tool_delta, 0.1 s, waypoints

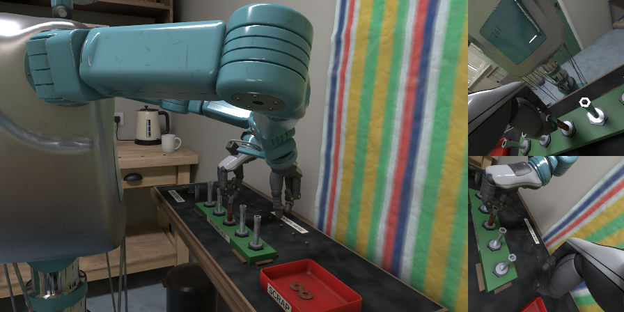R 121 276 738, 1 100 0, 57 0 82, 13, tips 15 27 125, 15 67 126, 7 43 74. L 2 305 913, 0 100 -1, 77 1 64, 5, tips 15 -32 125, 16 -60 126, 6 -43 74. Base. Camera 422, 1 21 98, 100 -4 0

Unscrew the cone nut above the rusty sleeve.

R500500500500500500501t500500500i500500500m500500500 L500500501500500487495t500495498i500505498m500500499 B500499500
